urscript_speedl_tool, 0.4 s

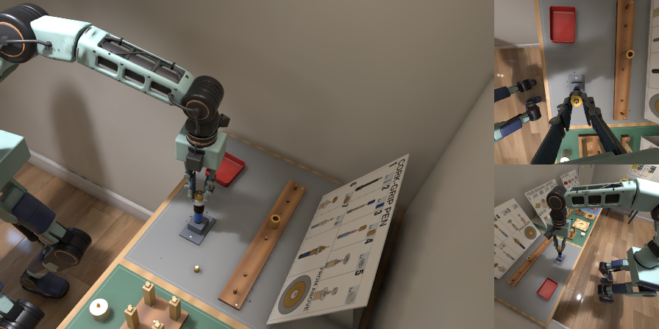R -27 808 636, 0 100 0, 97 0 -26, 24. Base. Camera 963, 8 74 67, 99 -11 0

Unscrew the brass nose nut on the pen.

speedl(in_tool([-0.001, 0.000, 0.000, 0.00, 0.01, -2.18]), a=5)
rq_move(231)
set_base([0.000, 0.000, 0.000])
